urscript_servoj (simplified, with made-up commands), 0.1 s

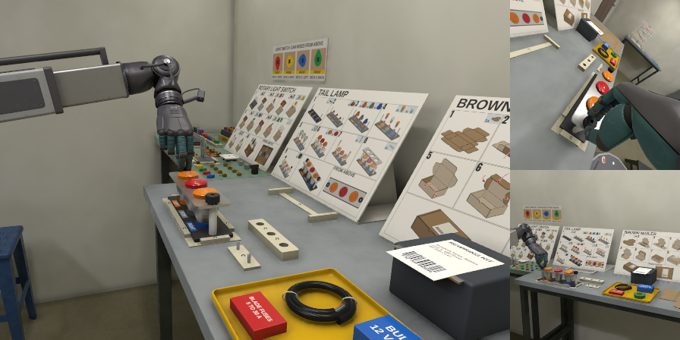R joints -24 100 120 -37 -101 90, 640 142 89, 1 1 -100, 30 -95 -1, 17, tips 15 32 122, 24 64 123, 6 63 122, -8 28 65, -17 31 57. Torso joints 510. Base. Camera 727 -732 282, 9 97 -23, 100 -9 3
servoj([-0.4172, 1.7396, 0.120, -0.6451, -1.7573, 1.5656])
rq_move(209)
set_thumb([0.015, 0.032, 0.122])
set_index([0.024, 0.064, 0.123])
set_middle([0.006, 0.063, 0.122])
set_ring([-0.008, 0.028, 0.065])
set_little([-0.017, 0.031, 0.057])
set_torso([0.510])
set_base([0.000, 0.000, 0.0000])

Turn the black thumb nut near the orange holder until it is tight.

servoj([-0.4072, 1.7283, 0.162, -0.6165, -1.9671, 1.8612])
rq_move(248)
set_thumb([0.017, 0.044, 0.118])
set_index([0.023, 0.057, 0.121])
set_middle([0.006, 0.057, 0.120])
set_ring([-0.008, 0.028, 0.064])
set_little([-0.016, 0.030, 0.058])
set_base([0.000, 0.000, 0.0002])
